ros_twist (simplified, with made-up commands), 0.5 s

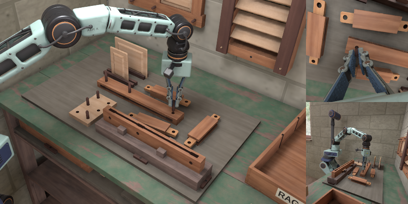R 480 -494 98, 0 1 -100, -23 97 1, 9. Base. Camera -476 -742 878, 74 25 -62, 33 -94 2

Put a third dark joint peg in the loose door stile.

twist: {linear: {x: -0.001, y: 0.001, z: -0.029}, angular: {x: 0.02, y: 0.01, z: 0.00}}
gripper: {position: 0.000}
cmd_vel: {linear: {x: 0.000, y: 0.000}, angular: {z: 0.000}}
